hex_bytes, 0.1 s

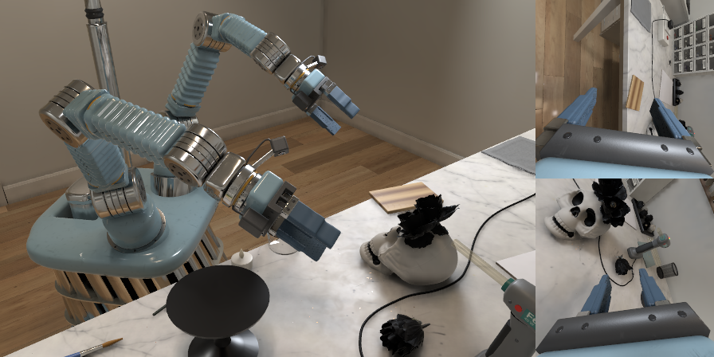R 65 421 571, 81 48 -33, 25 -80 -55, 50. L 158 426 1044, 72 62 -32, 28 -67 -68, 94. Camera 547, -1 48 88, 100 3 0

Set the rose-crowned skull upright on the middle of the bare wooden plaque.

81280082E7EE8078E87847CF85584D7C38358C4000
